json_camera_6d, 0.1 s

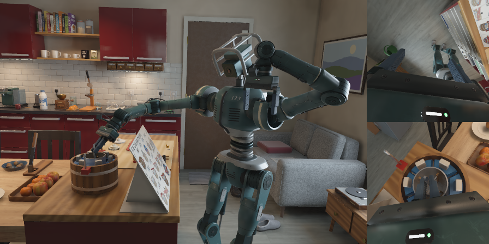R -412 132 1248, -51 78 -37, -72 -15 67, 9. L 278 -48 983, -3 98 20, -63 -17 76, 110. Base. Camera 564, 3 -98 -20
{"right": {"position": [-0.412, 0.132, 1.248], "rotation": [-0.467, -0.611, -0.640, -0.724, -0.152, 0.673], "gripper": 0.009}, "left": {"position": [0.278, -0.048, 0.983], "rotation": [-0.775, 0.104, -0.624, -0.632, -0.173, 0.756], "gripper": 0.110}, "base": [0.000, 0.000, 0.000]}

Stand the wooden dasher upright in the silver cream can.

{"right": {"position": [-0.412, 0.134, 1.248], "rotation": [-0.467, -0.611, -0.639, -0.724, -0.152, 0.673], "gripper": 0.024}, "left": {"position": [0.278, -0.049, 0.983], "rotation": [-0.775, 0.104, -0.624, -0.632, -0.173, 0.756], "gripper": 0.110}, "base": [0.000, 0.000, 0.000]}
